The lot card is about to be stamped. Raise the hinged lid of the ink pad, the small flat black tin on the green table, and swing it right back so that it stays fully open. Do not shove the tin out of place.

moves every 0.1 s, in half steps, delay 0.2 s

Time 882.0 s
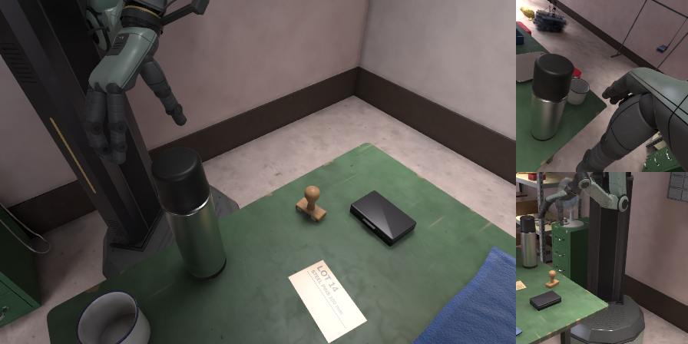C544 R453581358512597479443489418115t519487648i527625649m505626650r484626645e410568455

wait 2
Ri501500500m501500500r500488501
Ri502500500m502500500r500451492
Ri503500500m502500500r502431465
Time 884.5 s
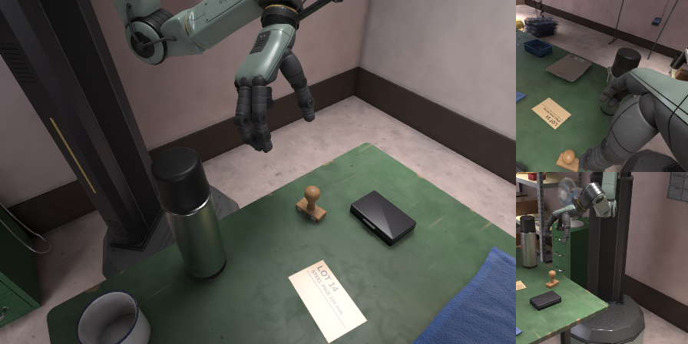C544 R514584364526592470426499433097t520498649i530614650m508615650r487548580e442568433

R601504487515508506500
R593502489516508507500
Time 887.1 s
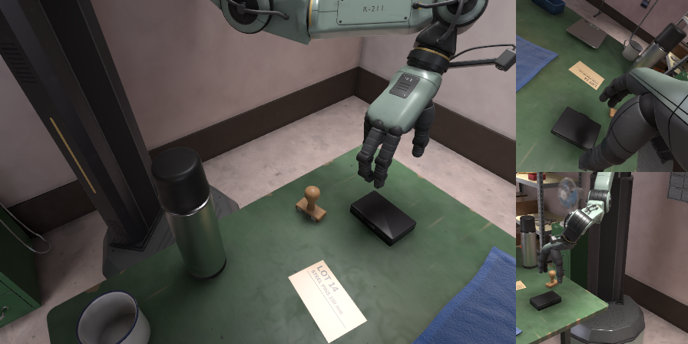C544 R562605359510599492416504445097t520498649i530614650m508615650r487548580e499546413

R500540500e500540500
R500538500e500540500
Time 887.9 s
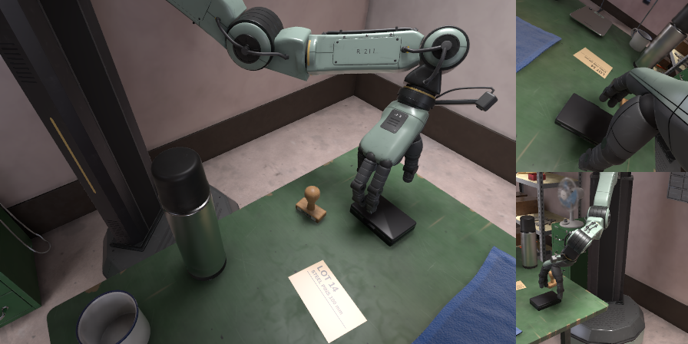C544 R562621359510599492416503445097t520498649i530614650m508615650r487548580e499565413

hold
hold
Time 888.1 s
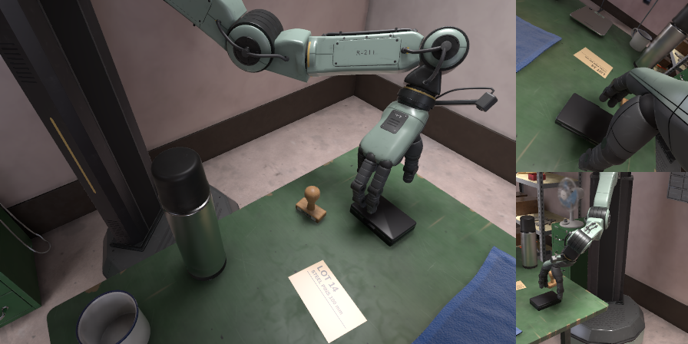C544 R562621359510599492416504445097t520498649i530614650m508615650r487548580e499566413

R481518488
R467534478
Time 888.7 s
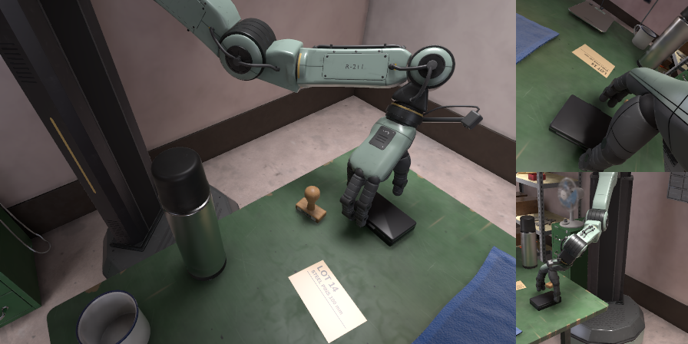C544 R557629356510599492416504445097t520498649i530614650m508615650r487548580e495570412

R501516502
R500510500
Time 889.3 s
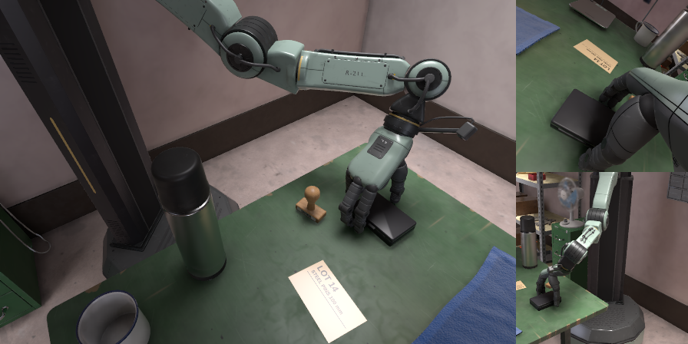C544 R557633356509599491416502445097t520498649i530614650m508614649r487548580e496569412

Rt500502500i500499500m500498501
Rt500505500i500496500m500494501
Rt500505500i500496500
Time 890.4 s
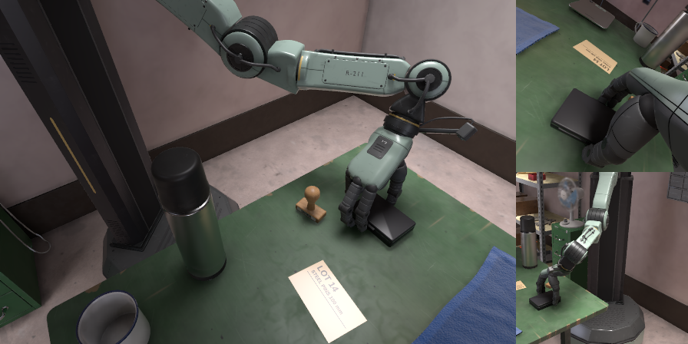C544 R557633356508599491416502445081t520509649i531604650m508613649r487548580e496569412

Rt500510500i499495500m500494500r500500498
Rt501521499i499489500m499489500r500500496
Rt502528497i499485499m499484500
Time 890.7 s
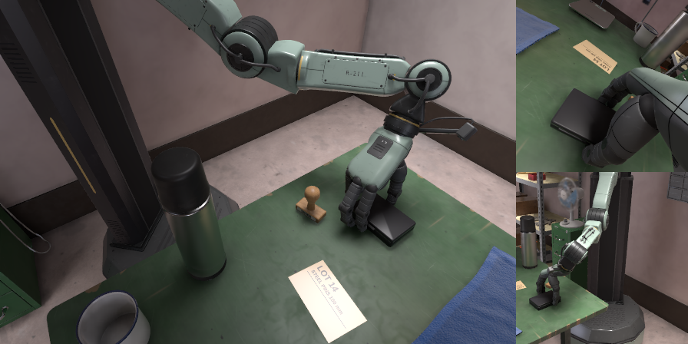C544 R557633356508599491416502445082t520508649i531605650m508613649r487548580e496569412

Rt502524497i499484499r500500496
Rt503526496i499479498m500489499r500500497
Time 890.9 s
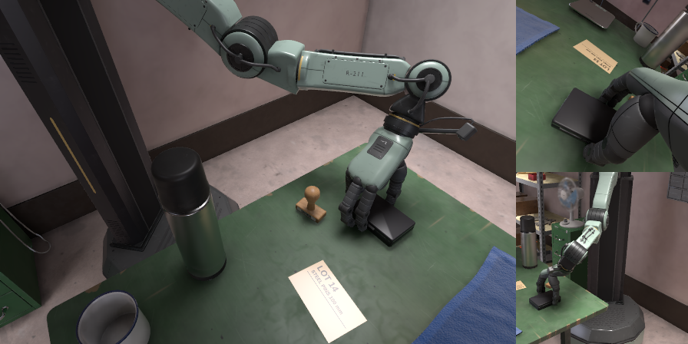C544 R557633356508599491416502445076t519512649i530604650m509611649r487548578e496569412

Ri499479498m500488499r500500497
Rr500500497
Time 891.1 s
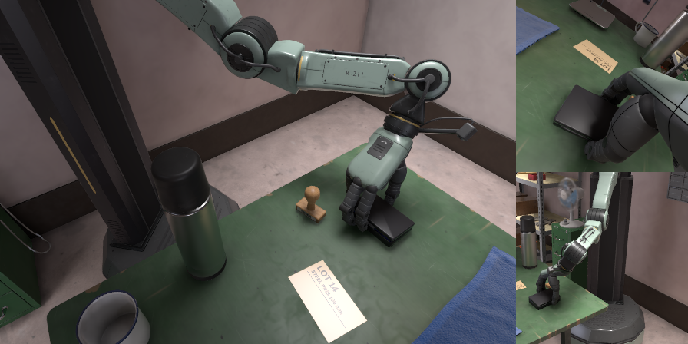C544 R557633356508599491416502445069t519516649i531604650m508606649r487548575e496569412

Rt503525496r500501497
R500500500500500500500m499489500r500501497
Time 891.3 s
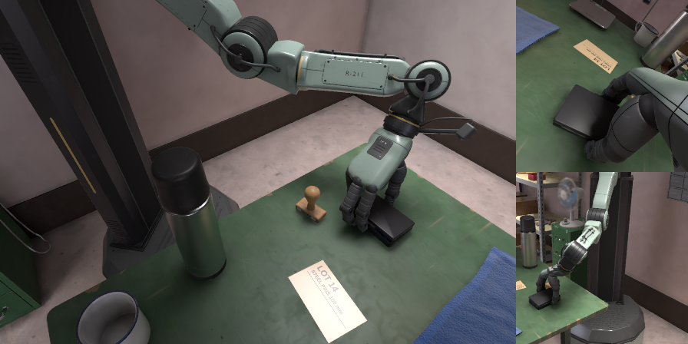C544 R557633356508599491416502445069t519516649i531603650m508605649r487548573e496569412

hold
R502502499r499501498
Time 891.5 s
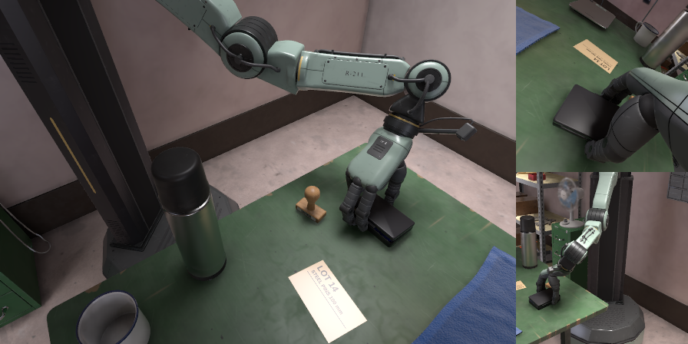C544 R557633356508599491416502445069t519516649i531603650m509605649r487549571e496569412

hold
R500500500500500500500
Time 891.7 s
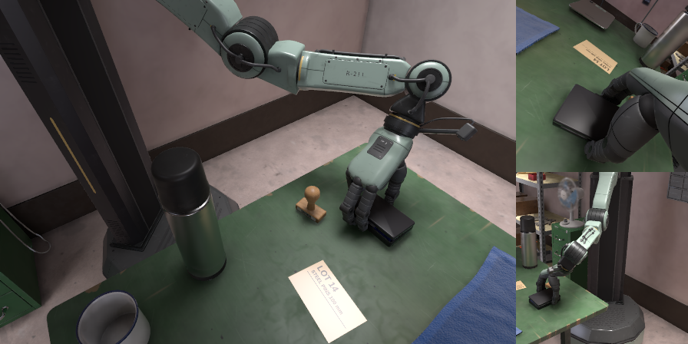C544 R557633356508599491416501445069t519516649i531603650m508604649r487549570e496569412

Rr500502499
hold
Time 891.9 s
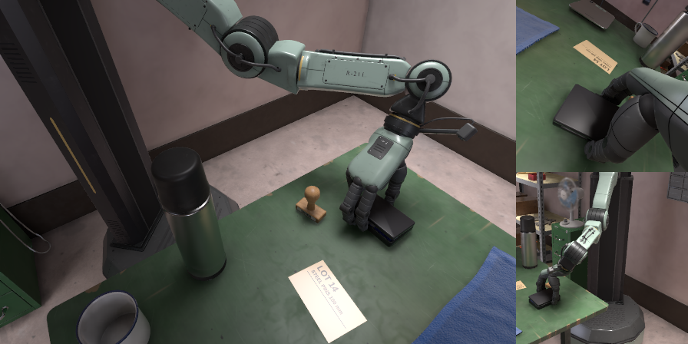C544 R557633356508599491416502445068t519516649i531603650m508604649r486550568e496569412

hold
Rt503525496i498482499m500491499
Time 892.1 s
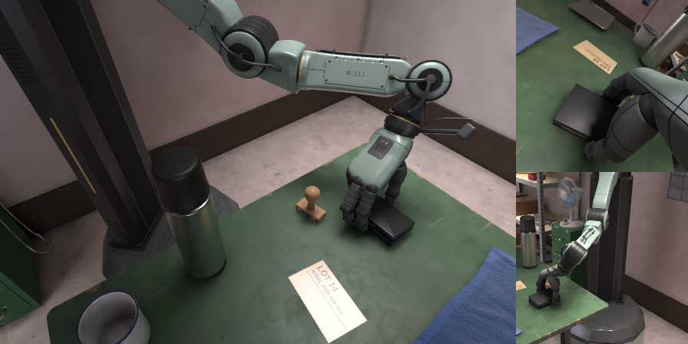C544 R557633356507599491416501445068t519516649i531602650m508604649r486551568e496569412

Rt501512499i499491500m500496500
Rt499500500i501500500m499500500
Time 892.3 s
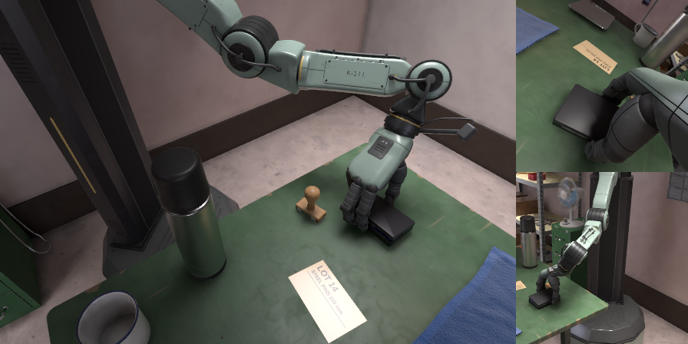C544 R557633356507599491416501445068t519516649i531602650m508604649r486552567e496569412

Rt500499500i500501500m500501500
Ri500501500m500501500
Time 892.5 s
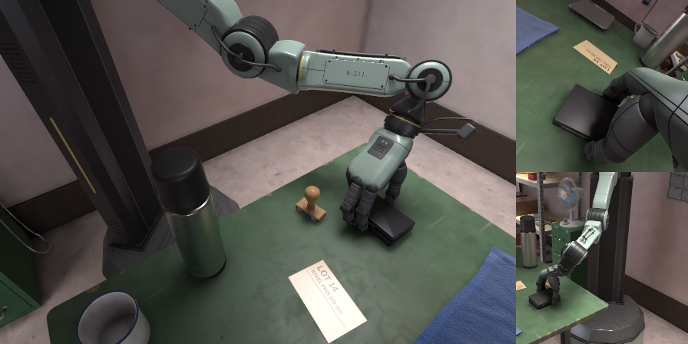C544 R557633356507599491416501445070t519515649i531603650m508604649r486552567e496569412

Rt500501500i500501500m500501500
Rt500499500i500501500m500502500
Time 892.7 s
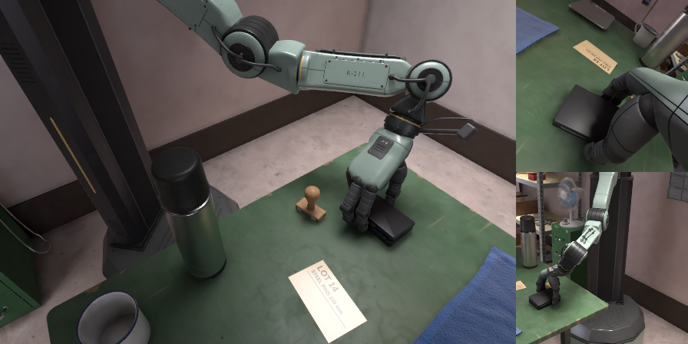C544 R557633356507599491416501445073t519513649i531604650m508605649r486552567e496569412

Rt500495500i500505500m500506500r500499501
Rt500488500i500508500m500511500r500498505
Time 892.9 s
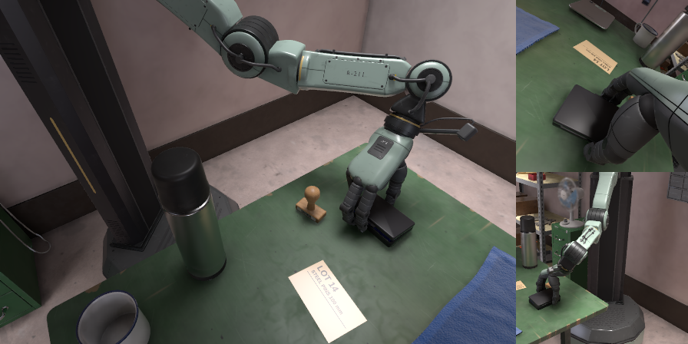C544 R557633356507599491416501445073t519513649i531605650m508605649r486552567e496569412

Rm500512500r500497508
Rt501494500i500502500m500509500r500497508
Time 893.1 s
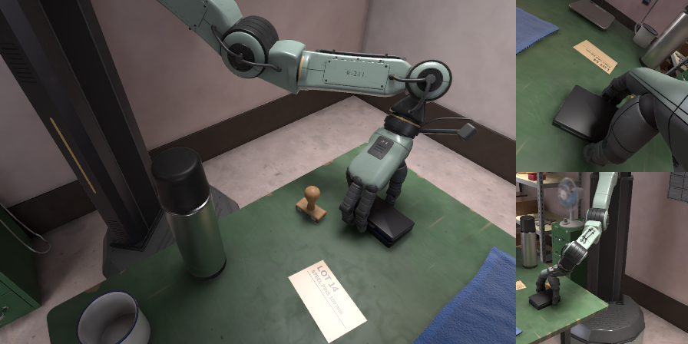C544 R557633356508599491416501445080t519510649i531608650m508609649r486551568e496569412

Ri500499500r500499506
Rt500498500i500501500m500504500r500500504
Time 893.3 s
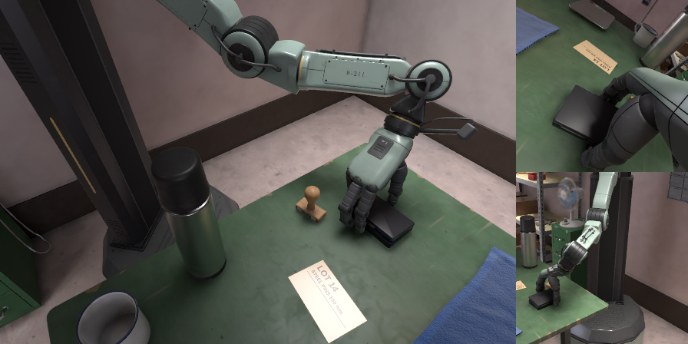C544 R557633356508599491416501445094t519502649i531612650m508617649r486549574e496569412

R500490500501500497500t500496500i500503500m500505500
R500472500502500495500t500497500
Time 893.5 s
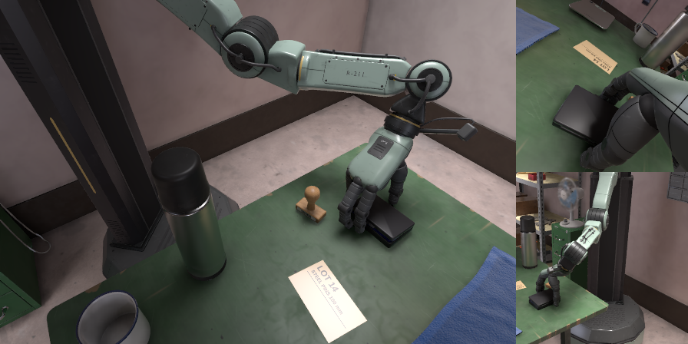C544 R557633356507599491416501445095t520501649i531612650m508619649r486548578e496569412

R500458500m500497500
R500454500m500494500
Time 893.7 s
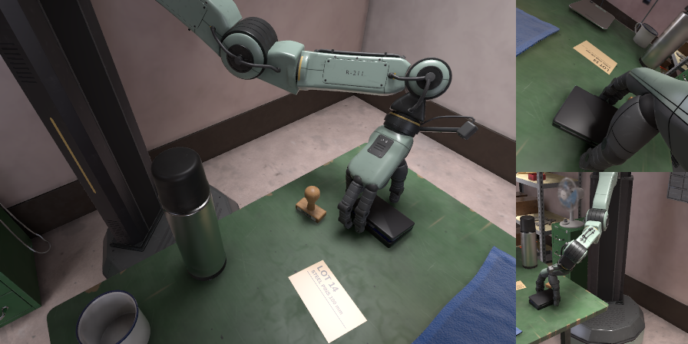C544 R557632356509599491416503445101t519498649i531614650m508623649r486548579e495569412

R500460500m500494500
R500470500m500496500
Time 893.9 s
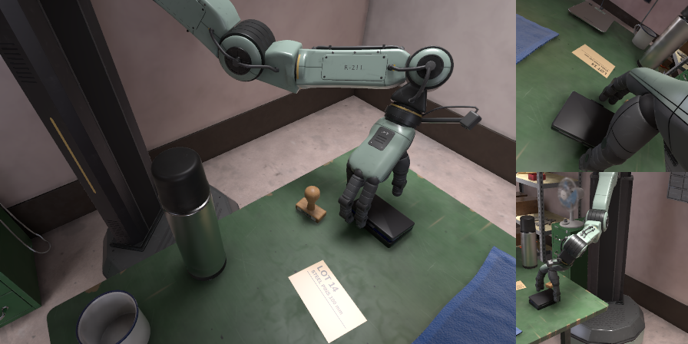C544 R557626356510599491416504445101t519498649i531615650m508621649r486548579e494570412

R500482500m500497500
hold
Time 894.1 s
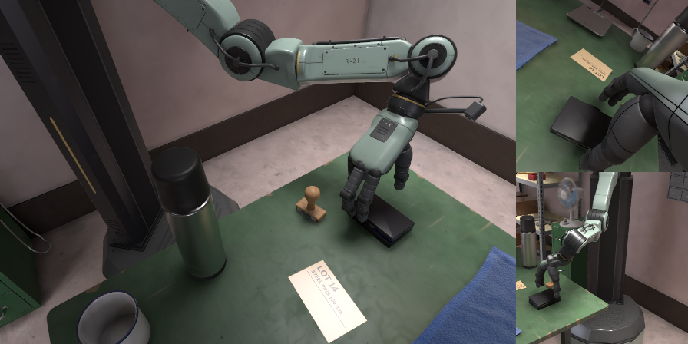C544 R557622356510599491416504445099t519497649i531615650m508617649r486548579e494570412

hold
hold
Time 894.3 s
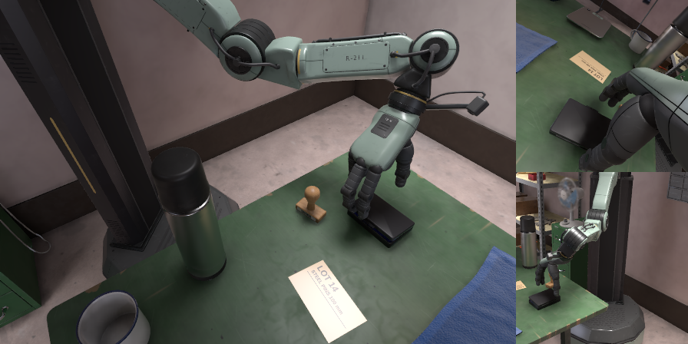C544 R557621356510599492416504445098t519497649i531615650m508616649r486548579e495570412

Ri499501500m500498500
Rt500497500i496504500m499481497
Rt500493500i492506500m498457480
Rt500491499i492507499m499446455
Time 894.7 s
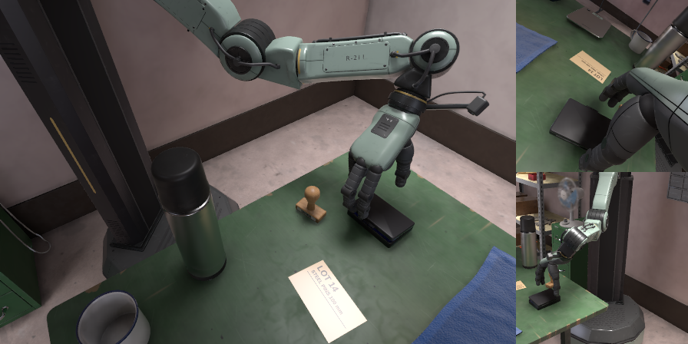C544 R557621356510599492416504445098t519497649i531615650m508615649r486548579e495570412

Rt500493499i493506499m501461449
Rm502484465
